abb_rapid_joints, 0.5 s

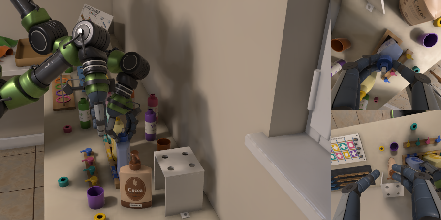R joints 18 -5 133 -42 -110 -125, 365 -386 301, 1 -1 -100, 6 100 -1, 26, tips 0 -22 146, 12 21 146, -12 21 147. L joints -43 34 55 37 -100 76, 448 -212 159, 2 1 -100, -87 -50 -2, 23, tips 0 20 144, 12 -21 146, -12 -21 146. Torso joints 837. Base. Camera 281 -1305 812, 25 86 -45, 96 -27 0
T_ROB_R: MoveAbsJ [17.6,-4.7,133.0,-41.9,-109.9,-125.2], vmax, fine, tool0;
T_ROB_R: g_MoveTo 26.0;
T_ROB_R: Set_thumb [0.0,-21.8,145.5];
T_ROB_R: Set_index [11.5,21.3,146.4];
T_ROB_R: Set_middle [-11.5,21.4,146.5];
T_ROB_L: MoveAbsJ [-43.3,33.7,55.3,37.3,-99.6,76.0], vmax, fine, tool0;
T_ROB_L: g_MoveTo 23.3;
T_ROB_L: Set_thumb [0.0,19.6,143.7];
T_ROB_L: Set_index [11.5,-21.0,146.2];
T_ROB_L: Set_middle [-11.5,-20.7,146.3];
Set_torso [836.7];
Set_base [0.0,0.0,0.0];

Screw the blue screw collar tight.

T_ROB_R: MoveAbsJ [17.6,-4.7,133.1,-41.9,-110.0,-125.2], vmax, fine, tool0;
T_ROB_R: g_MoveTo 26.3;
T_ROB_R: Set_thumb [0.0,-22.1,145.8];
T_ROB_R: Set_index [11.5,21.5,146.5];
T_ROB_R: Set_middle [-11.5,22.1,146.5];
T_ROB_L: MoveAbsJ [-44.6,39.5,45.0,29.9,-109.9,52.0], vmax, fine, tool0;
T_ROB_L: g_MoveTo 8.4;
T_ROB_L: Set_thumb [0.0,-8.5,129.0];
T_ROB_L: Set_index [11.5,4.2,135.9];
T_ROB_L: Set_middle [-11.5,4.8,135.8];
Set_base [0.2,0.0,0.0];
